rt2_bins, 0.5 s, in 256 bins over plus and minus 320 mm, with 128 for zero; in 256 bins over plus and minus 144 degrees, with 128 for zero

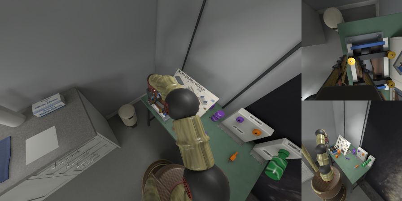R 418 577 88, 0 0 -100, 95 -30 0, 32. Base. Camera 29 247 874, 41 37 -84, 67 -74 0

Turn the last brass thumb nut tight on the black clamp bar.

0 128 128 128 128 128 128 255 128 128 128
